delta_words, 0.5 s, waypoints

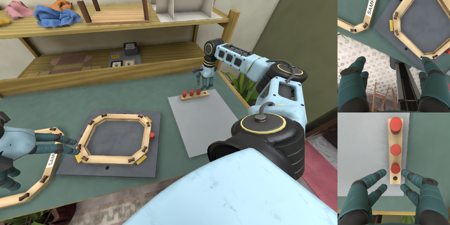R 207 469 576, -1 100 -1, -25 0 97, 29, tips 19 -23 131, 19 23 131, -19 23 131, -19 -23 131. L -322 326 92, 0 100 0, 78 0 62, 112, tips 19 66 131, 19 -66 131, -19 -66 131, -19 66 131. Base. Head -39 52. Camera 1428, 0 79 62, 100 0 0

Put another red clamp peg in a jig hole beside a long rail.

R right 3 down 35 away 5 tipaway 0 open 1t500500500i500500500m500500500r500500500 L right 0 B500500500
